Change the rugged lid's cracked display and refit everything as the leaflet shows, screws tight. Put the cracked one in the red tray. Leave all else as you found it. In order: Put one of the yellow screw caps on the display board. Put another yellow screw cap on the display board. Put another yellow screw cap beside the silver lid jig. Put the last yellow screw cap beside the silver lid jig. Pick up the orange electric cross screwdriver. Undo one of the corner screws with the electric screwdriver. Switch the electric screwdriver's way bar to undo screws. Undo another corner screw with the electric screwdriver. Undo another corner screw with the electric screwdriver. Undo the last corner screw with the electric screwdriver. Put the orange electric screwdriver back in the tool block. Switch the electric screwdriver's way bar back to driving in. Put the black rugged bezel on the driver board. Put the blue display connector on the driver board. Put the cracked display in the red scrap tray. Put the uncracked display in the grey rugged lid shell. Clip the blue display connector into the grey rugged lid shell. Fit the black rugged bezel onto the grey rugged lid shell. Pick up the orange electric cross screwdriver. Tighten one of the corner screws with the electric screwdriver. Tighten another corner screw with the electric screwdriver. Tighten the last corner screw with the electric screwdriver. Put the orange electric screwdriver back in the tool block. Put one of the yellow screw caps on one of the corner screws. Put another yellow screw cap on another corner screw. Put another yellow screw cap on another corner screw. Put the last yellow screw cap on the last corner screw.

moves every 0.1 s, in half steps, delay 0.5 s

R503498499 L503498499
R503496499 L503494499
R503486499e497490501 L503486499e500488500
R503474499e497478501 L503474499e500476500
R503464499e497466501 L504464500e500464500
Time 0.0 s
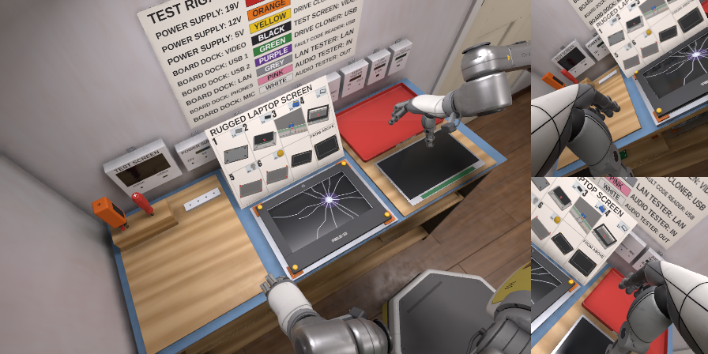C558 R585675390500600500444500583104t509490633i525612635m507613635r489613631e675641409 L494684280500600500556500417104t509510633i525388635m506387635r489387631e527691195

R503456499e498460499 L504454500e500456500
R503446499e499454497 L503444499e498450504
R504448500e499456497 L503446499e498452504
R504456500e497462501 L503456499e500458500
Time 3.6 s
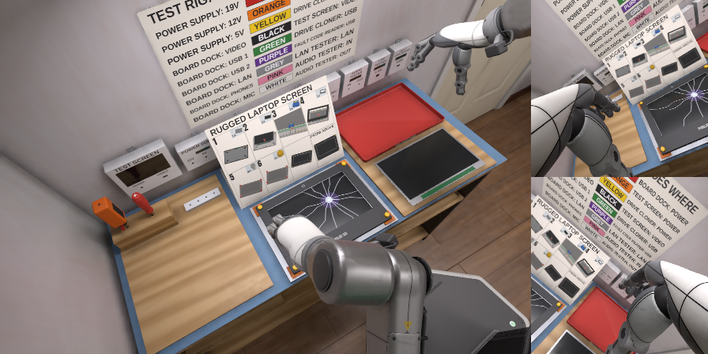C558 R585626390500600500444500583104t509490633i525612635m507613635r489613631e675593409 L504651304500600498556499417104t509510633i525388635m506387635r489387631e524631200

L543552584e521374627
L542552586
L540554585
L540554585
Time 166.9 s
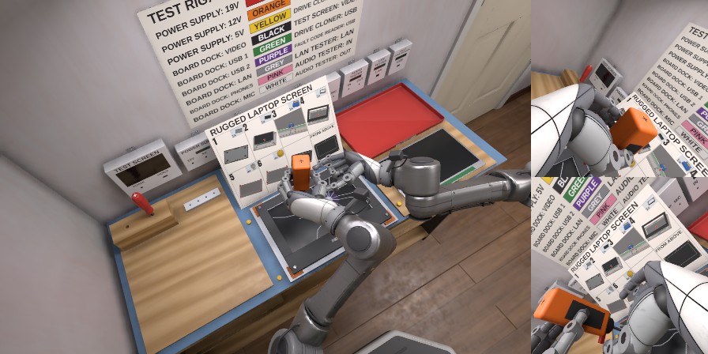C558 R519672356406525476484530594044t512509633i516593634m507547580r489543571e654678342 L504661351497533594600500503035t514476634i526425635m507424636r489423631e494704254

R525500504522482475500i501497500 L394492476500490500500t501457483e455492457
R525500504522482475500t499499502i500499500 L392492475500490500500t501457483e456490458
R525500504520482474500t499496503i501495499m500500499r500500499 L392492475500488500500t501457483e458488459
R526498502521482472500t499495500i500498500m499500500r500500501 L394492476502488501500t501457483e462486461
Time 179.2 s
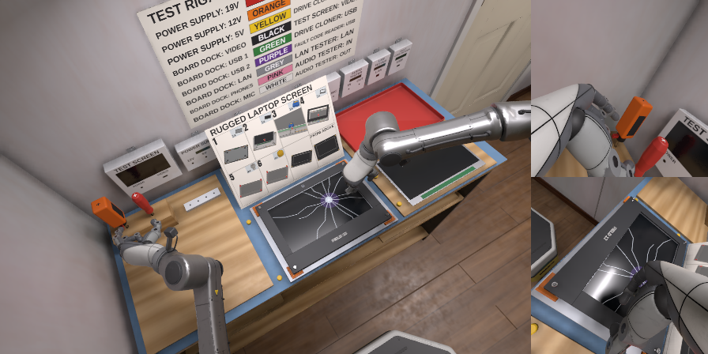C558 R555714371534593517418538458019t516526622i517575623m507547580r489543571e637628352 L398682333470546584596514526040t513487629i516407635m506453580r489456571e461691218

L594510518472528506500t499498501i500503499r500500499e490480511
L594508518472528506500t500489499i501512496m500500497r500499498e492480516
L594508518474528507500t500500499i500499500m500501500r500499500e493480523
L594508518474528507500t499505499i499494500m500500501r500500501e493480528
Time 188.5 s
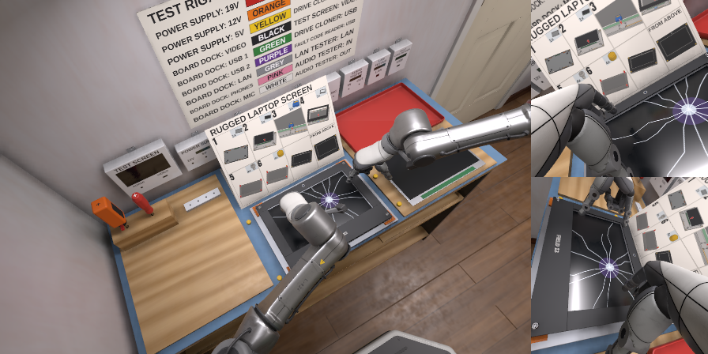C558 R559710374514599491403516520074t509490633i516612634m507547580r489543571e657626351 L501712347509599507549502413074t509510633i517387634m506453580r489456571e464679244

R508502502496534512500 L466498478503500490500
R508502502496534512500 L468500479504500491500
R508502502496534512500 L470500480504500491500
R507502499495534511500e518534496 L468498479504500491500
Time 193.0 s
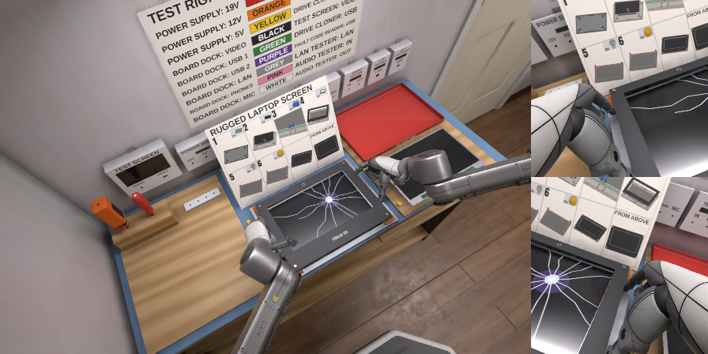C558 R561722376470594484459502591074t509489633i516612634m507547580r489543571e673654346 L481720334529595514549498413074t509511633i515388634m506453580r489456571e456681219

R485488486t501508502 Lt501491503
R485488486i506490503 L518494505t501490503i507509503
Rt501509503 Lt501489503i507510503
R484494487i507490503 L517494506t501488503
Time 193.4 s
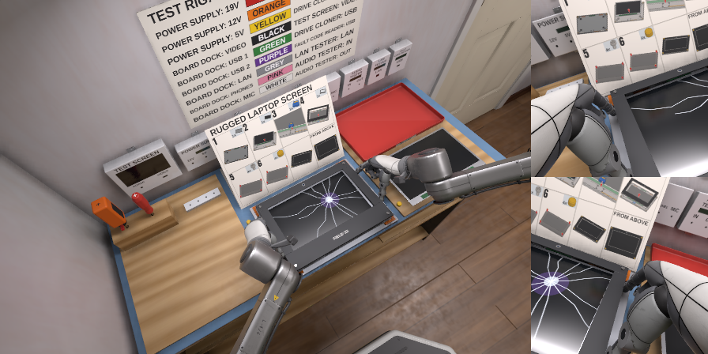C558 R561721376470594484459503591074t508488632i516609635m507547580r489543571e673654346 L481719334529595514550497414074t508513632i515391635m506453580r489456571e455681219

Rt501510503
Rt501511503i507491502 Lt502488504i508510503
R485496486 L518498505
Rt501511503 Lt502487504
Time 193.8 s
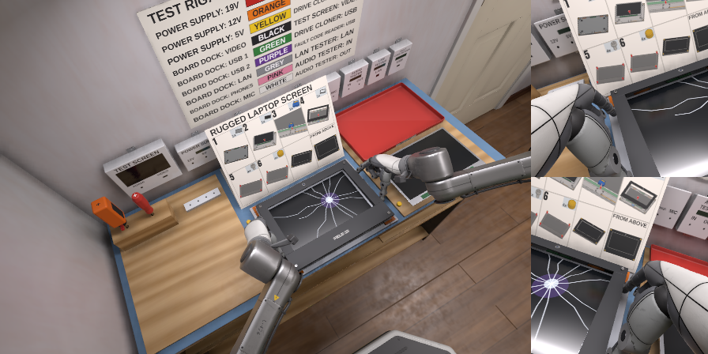C558 R561720376470594484459502591074t508487632i516608635m507547580r489543571e673653346 L481719334529595514551497414074t508513632i515392635m506453580r489456571e455681219

Rt501512503
Ri507490503
R485494486i507489503 L518496505t502487504
R487486487 L518488505
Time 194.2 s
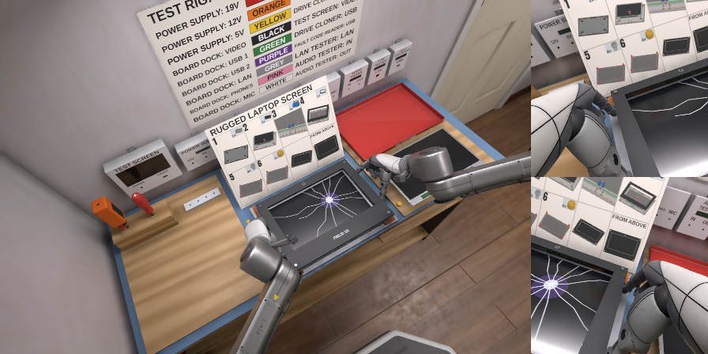C558 R561719376470594484460502591074t508488632i516608635m507547580r489543571e673653346 L481718334529595514551497414074t508512632i516391635m506453580r489456571e455680219

R487478487501498503500t501512503 L516480504
R488472487504498497500i507489503 L514474503501500503500
R484468487507498490500t501511503 L511472501500500509500
R469468482508498488500t501509502e453476517 L496476491496500512500
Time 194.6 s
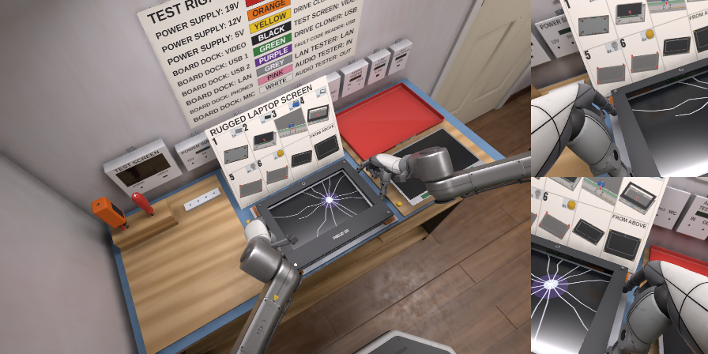C558 R561719376470594484460502591073t509489633i516609635m507547580r489543571e674653346 L481718334529595514551497414073t509511633i517391635m506453580r489456571e455680219

R446474473508496488500e436482519 L476480477497498510500i505511502
R421484465504492491500e417496519 L453486460499496506500t501492502e480470463
R403492458502490496500t501507501e407508516 L436494450498496504500
R395494454501490498500t501505501e398514511 L429498446499496502500t501495501i504507502
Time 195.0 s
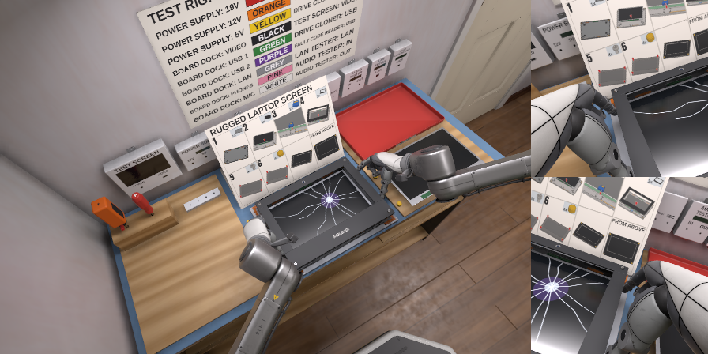C558 R561716376472595486460501591071t509491633i517609635m507547580r489543571e673650347 L481715334526595514551498414070t509508634i518391635m506453580r489456571e454678220

R395496454501490498500t500504501i504492502e398512507 L429500446499494502500t500496501
R395496454503490499500t500503500e396510501 L429498446499494502500t500497501
R395496454502490501500t500502500e394510496 L428496448499494502500t500498501
R398498453500490500500e397508491 L430496447500494500500i504506501
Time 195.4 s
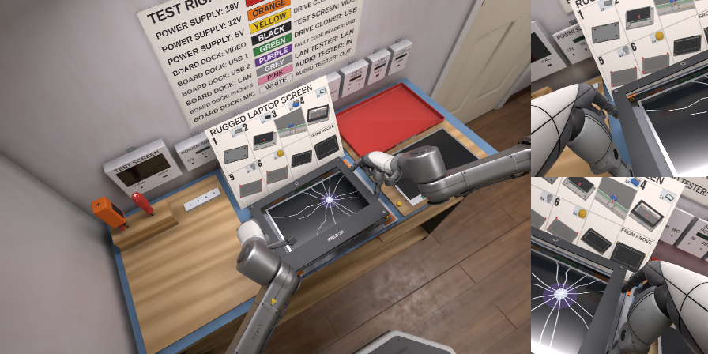C558 R551712372480597490457500590068t509493634i518606636m507547580r489543571e658648351 L472712328519597512554500416065t509506634i518395636m506453580r489456571e450672212

R398498453500490500500i504494501e395508485 L430498447500494500500t500498500i504505501
R398496453502490501500i504495501e398508480 L429498449499496502500t500498500
R398496453502490501500i503496501e396504475 L429496449501494503500t500498500
R400496454503490499500e399500469 L431496450501494503500t500499501
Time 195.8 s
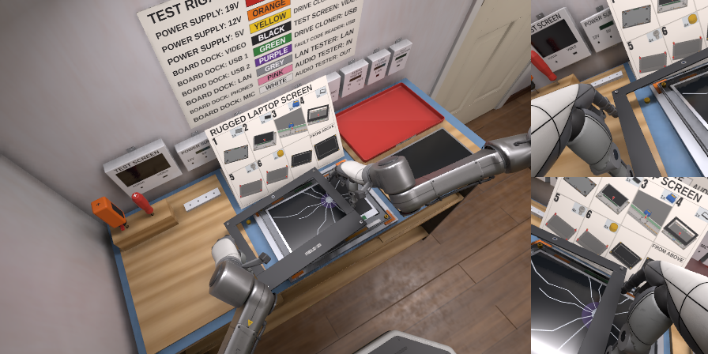C558 R530712365482598491452500588069t509491633i518604636m507547580r489543571e638650351 L454712316516598512559500419066t509507634i517396636m506453580r489456571e448665199

R400496454503490499500i503496501e400502463 L431498450499494502500
R398496453502490501500e401502457 L431498450499494502500i504503501
R398496453502490501500i503497501 L429496449499494502500t500499500
R401496452502490501500 L429496449499494502500
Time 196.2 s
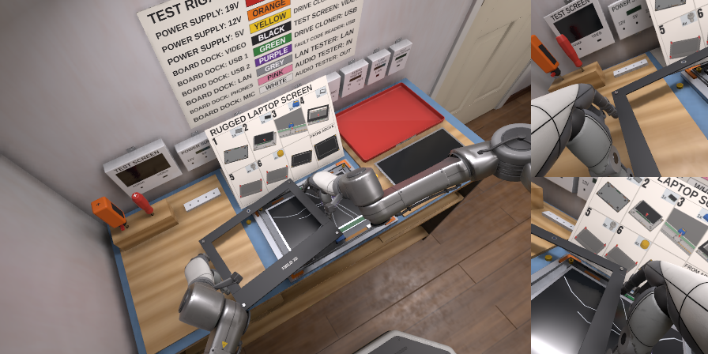C558 R510713357484598490447500585069t509490632i518603636m507547580r489543571e618650348 L437713304515598511563500422067t509508633i517397636m506453580r489456571e447658187

R401496452502492501500 L431496450499494502500i504503501
R400496454502492501500 L433498451499494502500
R404502454502492501500i504498501e399502416 L434502453501494503500t500500499
R428524461502494501500e419508421 L452524467501496503500t500501500
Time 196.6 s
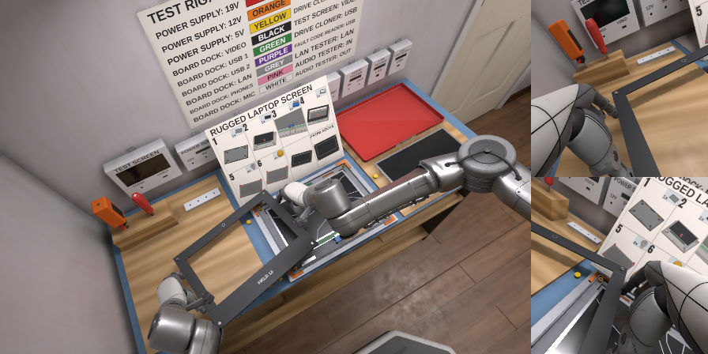C558 R490713349487599491442500582069t509490632i517603636m507547580r489543571e599650340 L420713292512599511567500426067t509509633i517397636m506453580r489456571e447650179

R452546471502496501500i503498500e438512431 L472546479499498502500t500501500i504502501
R478552482i503499500e460512451 L494552495t500499500
R492540489e476510468 L505544503t500498500
R498524490e487510478 L509526504i504501500
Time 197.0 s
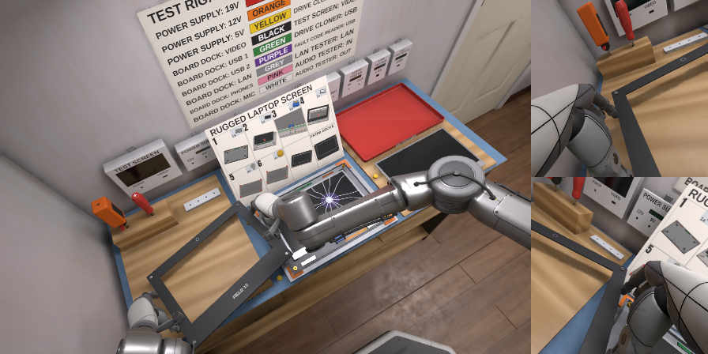C558 R470713342489599491437500578069t509490632i517604636m507547580r489543571e579651326 L404713281511599511571500430067t509509633i517397636m506453580r489456571e448645175

R500512491e493510483 L510512503t500499500i504501500
Ri503498501 L507502504t500499500i504500500
Lt500499500i504501501
Ri503497501 Lt500498500i504502501
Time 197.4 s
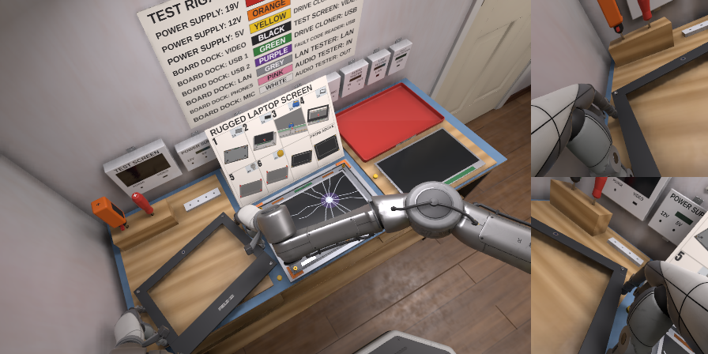C558 R462723339490599492436500577069t509490632i517605636m507547580r489543571e572652317 L397723276510599510573500431067t509509633i516397637m506453580r489456571e448651176

hold
hold
Ri502497501
hold
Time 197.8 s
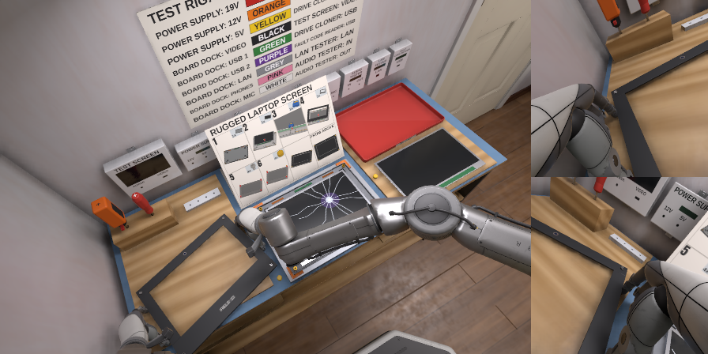C558 R462725339489599492436499577069t509491633i517605636m507547580r489543571e571653317 L397725276509599510573501431067t509508633i517396636m506453580r489456571e448652176

hold
R501502494 L505502503
Li503502501
R503502495 L504500500
R503500495 Li503502501
R504500497 L503500499
R507500499i501498500 L501500498i502502500
R509500500 L498500495i502501500
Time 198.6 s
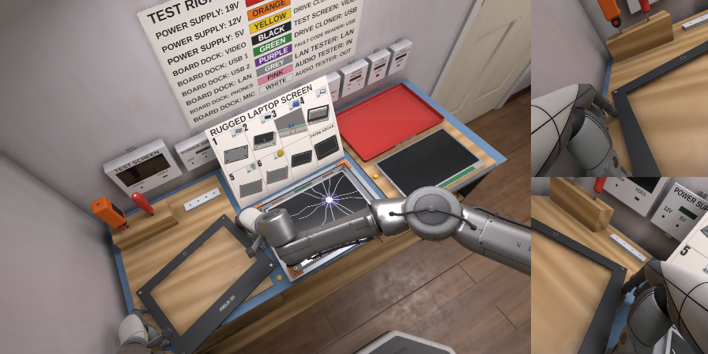C558 R462725339489599492436499577069t509491633i517605636m507547580r489543571e571653317 L396725276509599510573501432067t509507633i517396636m506453580r489456571e448653176

R510498503 L497498492i501500500
R509494504t500498500 L497494492
R508486502t500497500i499497501 L500486496
R507472499t500497500 L503472499t500502501i499500500
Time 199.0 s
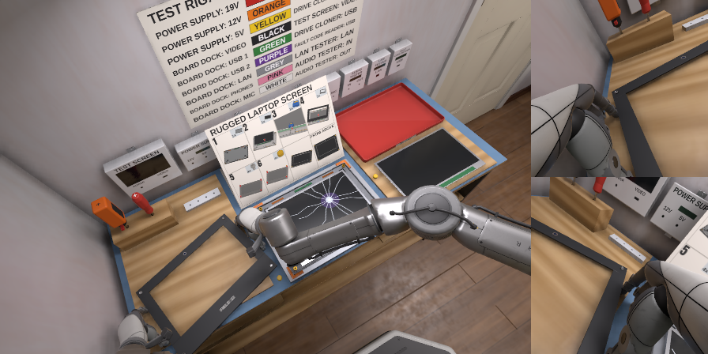C558 R462725339489599492436499577067t509492633i518605636m507547580r489543571e572653317 L396725276509599511573501431066t509507633i518397637m506453580r489456571e448652176

R505456498i498505499 L503456499t499504500i497494498
R505452498i499509498 L504450497i497492498
R504460500i499508498 L504458497i498493498
R503474499 L503474499
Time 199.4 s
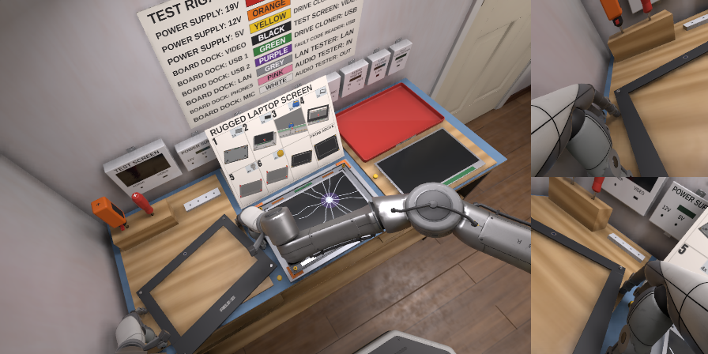C558 R463725340489599492436499577066t509493633i519604636m507547580r489543571e573653319 L395725275509599510572500431065t509506633i520396637m506453580r489456571e448651175

R503488499 L503488499
Ri500501500
hold
hold
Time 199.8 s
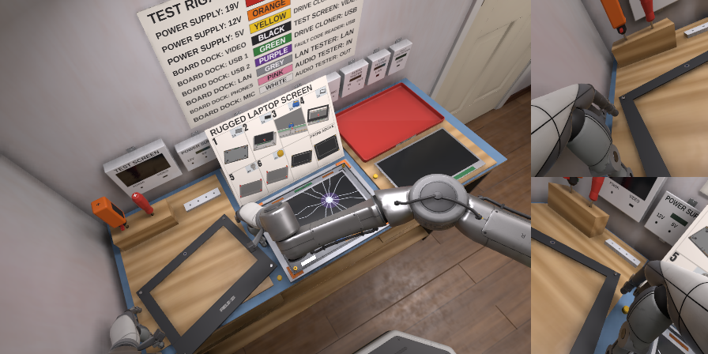C558 R463717340489599492436499577072t509490633i517610635m507547580r489543571e574647322 L395717275509599510572500431072t509510633i517389635m506453580r489456571e448645174

hold
hold
R504496500 L503496499
R507496499
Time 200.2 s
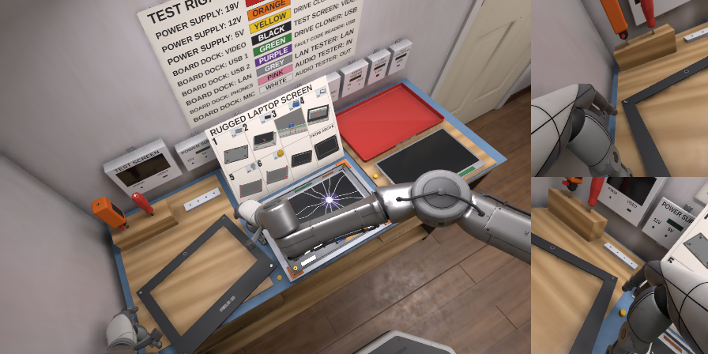C558 R463715340489599491436500577073t509490633i517611635m507547580r489543571e574646322 L395715275510599510572500431072t509510633i516391635m506453580r489456571e448644174

Re497496496
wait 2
R504480500t501503501i500499501 L504482500t501497501i499500500
R513464502t501506501i500495501 L512466504500502500500t501494500i500503500
R544462511503504499500t502509501i500492501 L538454514501512503500t501491500i500507500
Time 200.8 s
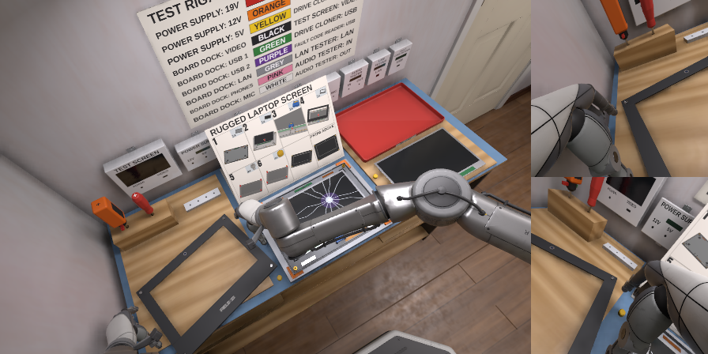C558 R464715340489599491436500577073t509490633i517611635m507547580r489543571e575645322 L395715275510599510572500431072t509510633i516391635m506453580r489456571e448644174

R580470520504506497500t502510500i500491500e557470556 L564454528500522504500t501490500i500509500
R603482527502508496500t502509500i500490500e578472564 L585468541498530504500t502490500i500509500
R610494531500508496500t502509498i500490497e578480559 L596486546498534504500t502490497i500509497
R610504531500508496500t502509495i500490494e579490553 L599498548498536504500t502490494i500510494
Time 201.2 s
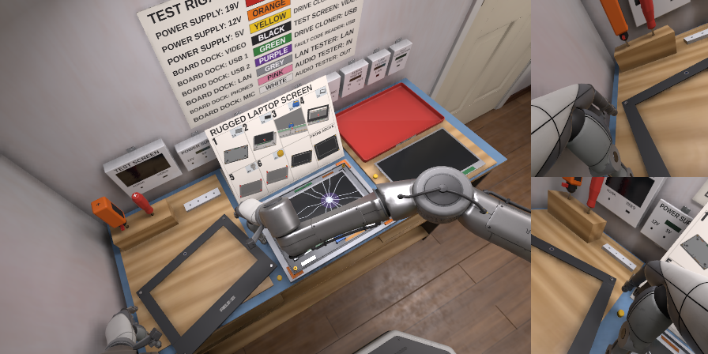C558 R464711340489599492436499577068t509493634i517608635m507547580r489543571e576643324 L396712275510599510572500431068t509507634i516392635m506453580r489456571e448642174

R609504528503510495500t502509492e580490545 L599498548500536504500t502490491i500510491
R611504529503510495500t501504495i499496495e579488542 L600500546499536502500t502490491i500509491e493520532
R611500529501510494500t501503497i500499499e581488534 L600498546499536502500t502490494i501509494
R613502530501510494500t500503501i500495499m500500499e582486532 L599494548500534504500t500496500i500502500
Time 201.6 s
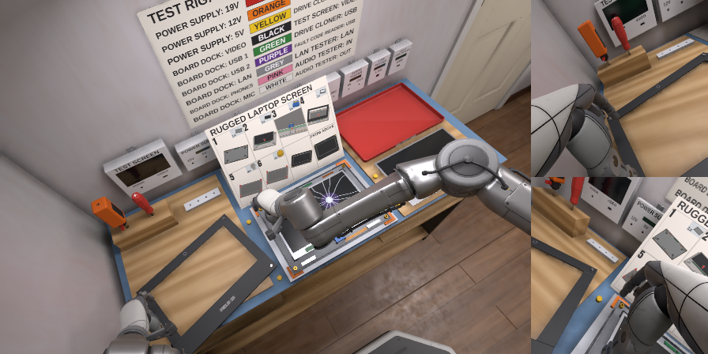C558 R483707346490599495440498580049t511506634i517595635m507547580r489543571e592637337 L412706283508599508557502418048t511493633i516405635m506453580r489456571e448640174

R613506530503508495500t500500499i500499498m499500500e585490527 L602498547498534504500t500488500i502513497m500500497r500500498
R612504532503508495500t500501501i500498500e585488523 L600496546498536504500t499504501i500503500m501500500r500500501
R610502531501510494500t500507499i501494499m500500498r500501498 L600496546498536504500t500503498i500500499m500500501r500500501
R611502529501510494500t500501499i500501500m500501500r500500501 L599498548500536504500t499504499i499497501
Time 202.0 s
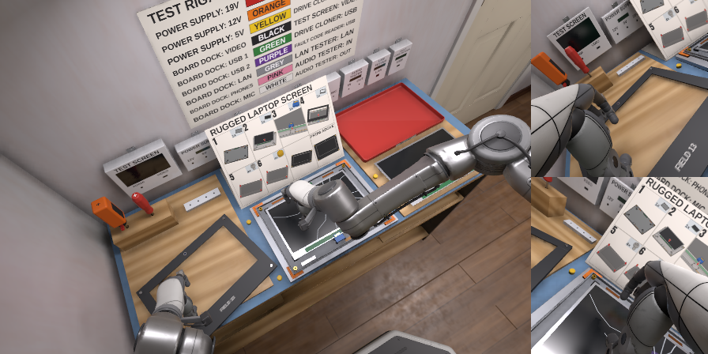C558 R506708352492600497446498584036t513515627i516587628m507547580r489543571e610634346 L432705293507600505533502406028t515480623i517418624m506453580r489456571e446643179

R609506528503510495500t500503499i500497498m500500499r500500499 L599500548500536504500t500498499
R602518529503508495500t500507499i501493498m500500497r500500497e577500503 L600496546498536504500t500496499i500504499
R588532524503508495500t500497499i500503499m500500501r500500501e560506501 L600496546498534504500t501484496i502516494m500500497r500500498
R554538514 L596500541499534502500t500498500i500499500m500500499r500501500
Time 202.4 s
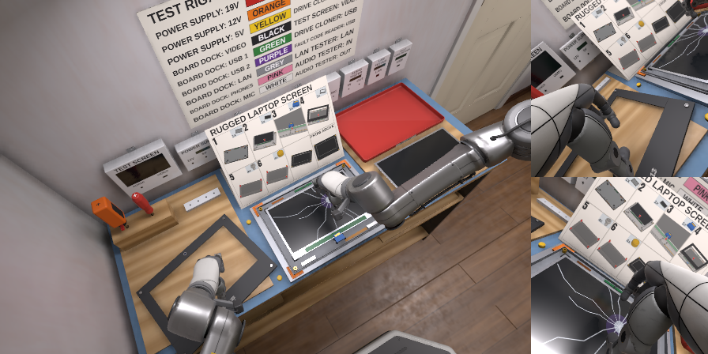C558 R529708359495600500451498587031t514518627i517583628m506547579r489543570e629632351 L453705303504600502508502400024t515479623i517424623m507453580r489456571e445648189

R520534505 L592500540501536503500m500500501r500500501
R505526498 L588510535500538500500m500500502r500500501
R501508498 L582510532500536500500
L578510528500534500500
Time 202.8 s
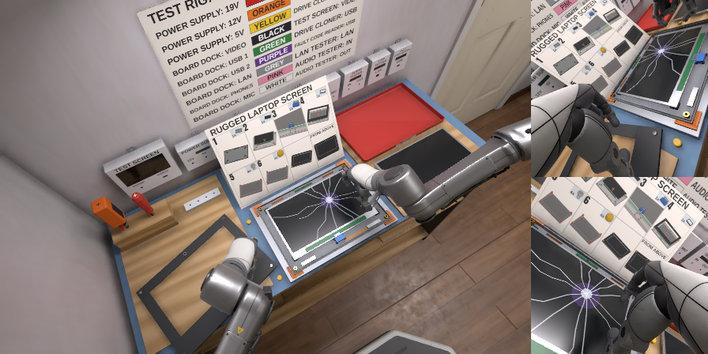C558 R550713365498600502457497590025t515522626i517579626m506547577r489543569e646632353 L474706313501600500482500402015t516473621i518429622m507453580r489456571e445656203

L572512525500532500500
L569512523501532498500
L567512523501530498500
L564510523500530500500
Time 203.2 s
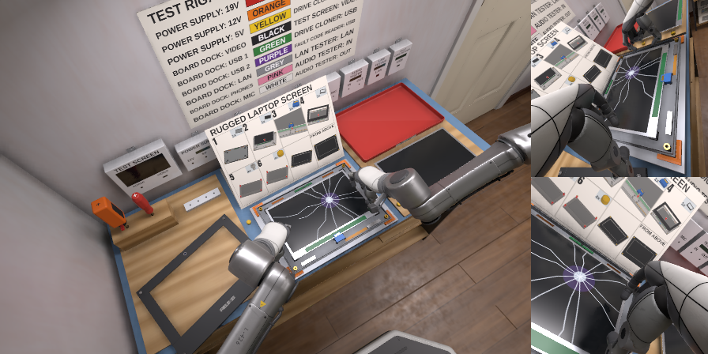C558 R552718365499600502457497590035t514516625i517586626m506547580r489543572e647636353 L492707322500600500456500410020t516475622i517423623m507453580r489457571e447660218

L563512523500530500500
L565512522500530500500
L565512522502530501500
L563510521502530501500
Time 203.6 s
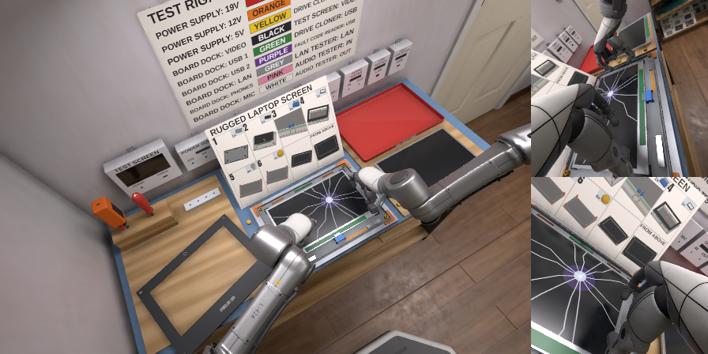C558 R552718365499600502457497590035t514516625i517586626m506547580r489543572e647636353 L505710326500600500439500421021t515475622i517423623m507453580r489457571e450663227

L561510522501528498500
L548508515500522500500
L533504510500516500500
L518500505
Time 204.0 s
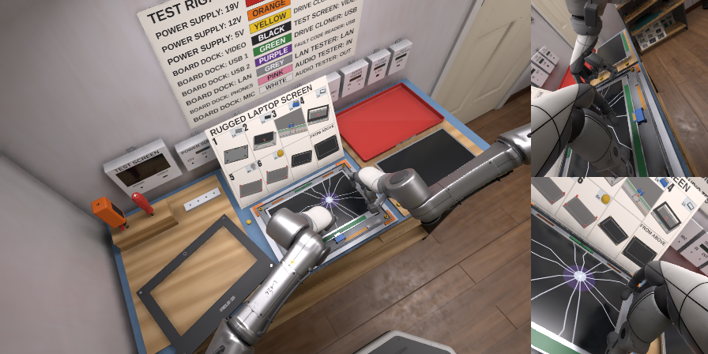C558 R552718365499600502457497590035t514516625i517586626m506547580r489543572e647636353 L518713332500600500423499437021t515475622i517423623m507453580r489457571e455665239

hold
hold
hold
hold
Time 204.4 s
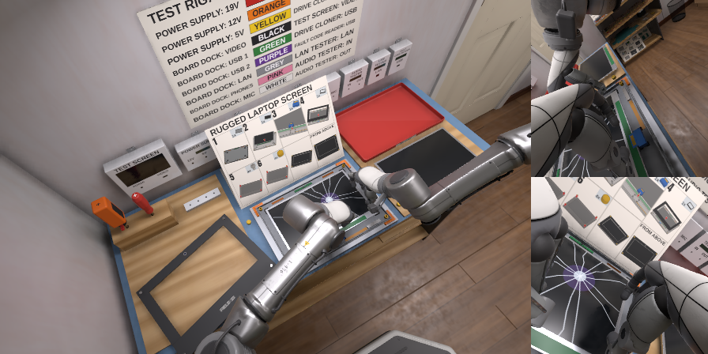C558 R552718365499600502457497590035t514516625i517586626m506547580r489543572e647636353 L530715336500600500412500453021t515475622i517423623m507453580r489457571e462667252

hold
R498498499 L499500497
hold
hold
hold
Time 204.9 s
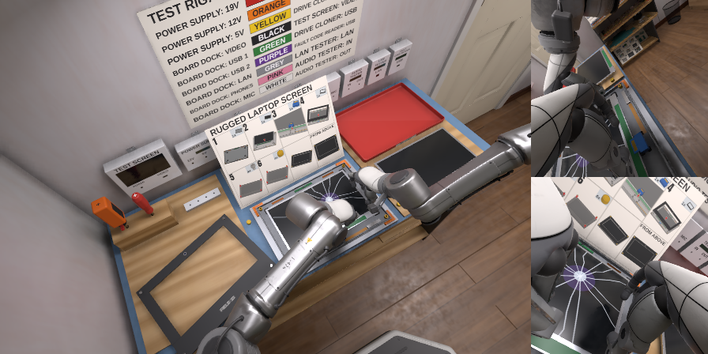C558 R552718365499600502457497590035t514516625i517586626m506547580r489543572e647636353 L531715336500600500411500454021t515475622i517423623m507453580r489457571e463667252

R501508498 L499510497
R501518498 L498524495
R501526498 L498534495
R499526497 L498536495
R501522498 L500528496
R501514498 L502518496
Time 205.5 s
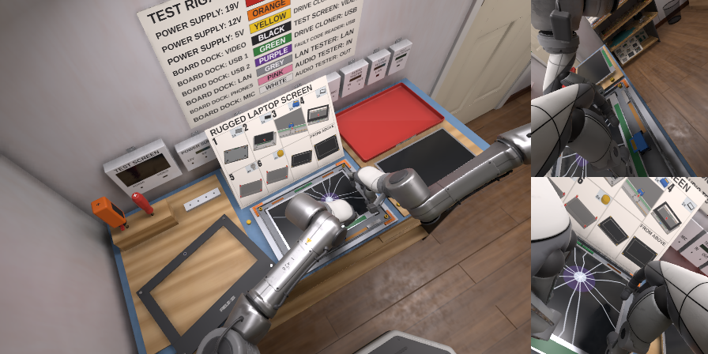C558 R552718365499600502457497590035t514516625i517586626m506547580r489543572e647636353 L531716336500600500411500454021t515475622i517423623m507453580r489457571e463668252

hold
L500502500
R503508499
Rt500500502
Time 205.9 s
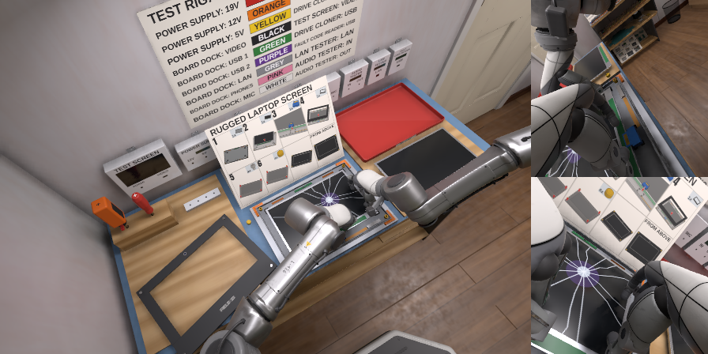C558 R552723365499600502457498590035t514516625i517586626m506547580r489543572e646640352 L530723336500600500411500454021t515475622i517423623m507453580r489457571e464672250

Lt500498500i500501501
Lt501495500i500504501
Rt500499502 L500502500
Lt501495500i501505500
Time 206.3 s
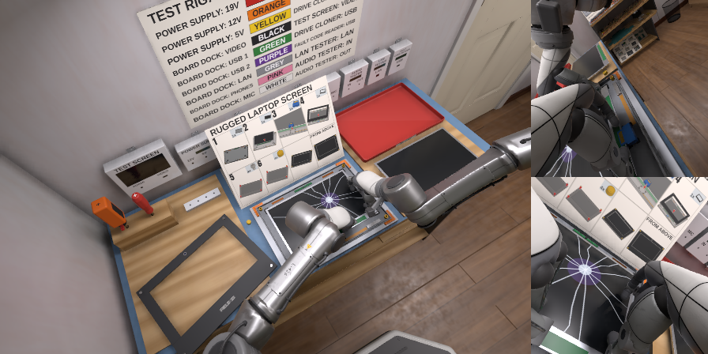C558 R552723365499600502457498590034t514516624i517586626m506547580r489543572e646640352 L530724335500600500411500454020t516475622i517424623m507453580r489457571e464672250

Lt501496500i501505500
Rt500499502 Lt501496500
Rt500498502 Lt501496500i500504501
Lt501496500i500504501
Rt500498502 Lt500501500i500504501
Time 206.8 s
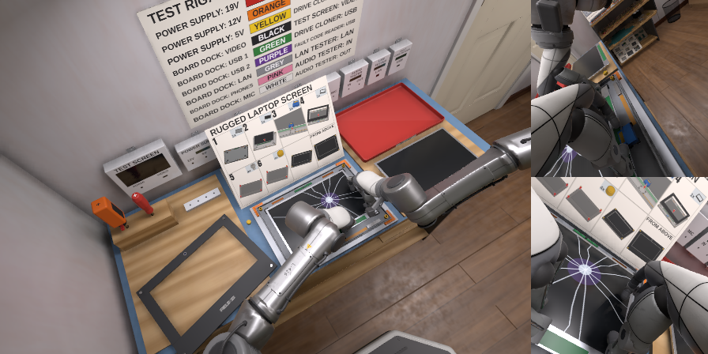C558 R552723365499600502457498590034t514517624i517586626m506547580r489543572e646640352 L530724335500600500411500454013t516470622i518427623m507453580r489457571e464672250

Lt500497499i500502499
Lt500494498i500504498m500500498r500500498
Rt500498502 Lm500500497r500500497
Lt501493499m500500497r500500497
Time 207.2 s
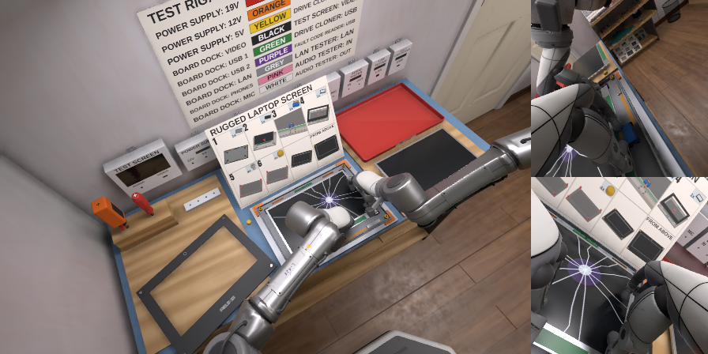C558 R552723365499600502457498590034t514516625i517586626m506547580r489543572e646640352 L530724335500600500411500454007t517466623i519433624m507453580r489457571e464672250

L500500500t501493498i501505498m500500497r500499497
Lt501492498i501506498m500500497
L500498500t501491497i501507497r500499498
hold
L501496498t501490497i502509497m500499498r500500498
